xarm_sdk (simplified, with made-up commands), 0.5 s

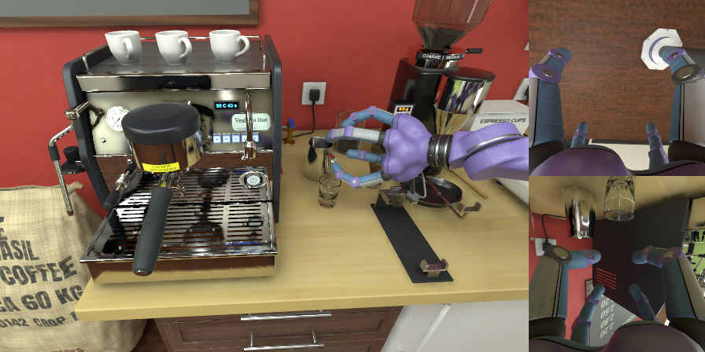R 706 -631 1095, 95 -3 -30, 22 74 64, 83, tips 0 -53 178, 50 0 178, 0 50 178, -50 0 178. L 444 406 1199, 0 0 -100, 0 -100 0, 195, tips 0 110 179, 110 0 179, 0 -110 179, -110 0 179. Camera 489 -79 1410, 52 -63 -57, -78 -63 0
right.set_servo_cartesian([706.3, -631.2, 1095.0, 115.0, 45.4, 106.3])
right.set_gripper_position(359)
right.move_thumb(0.0, -52.6, 178.3)
right.move_index(49.6, 0.0, 177.9)
right.move_middle(0.0, 49.6, 177.9)
right.move_ring(-49.8, 0.0, 178.0)
left.set_servo_cartesian([443.6, 406.0, 1199.2, 180.0, 0.0, 0.1])
left.set_gripper_position(850)
left.move_thumb(0.0, 109.8, 178.8)
left.move_index(109.9, 0.0, 178.8)
left.move_middle(0.0, -109.9, 178.8)
left.move_ring(-109.9, 0.0, 178.8)

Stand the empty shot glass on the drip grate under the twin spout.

right.set_servo_cartesian([724.3, -628.7, 1092.1, 135.3, 42.4, 112.0])
right.set_gripper_position(397)
right.move_thumb(0.0, -55.6, 179.3)
right.move_index(55.3, 0.0, 179.0)
right.move_middle(0.0, 55.3, 179.0)
right.move_ring(-56.1, 0.0, 179.0)
left.set_servo_cartesian([443.8, 405.7, 1199.1, 180.0, 0.0, 0.0])
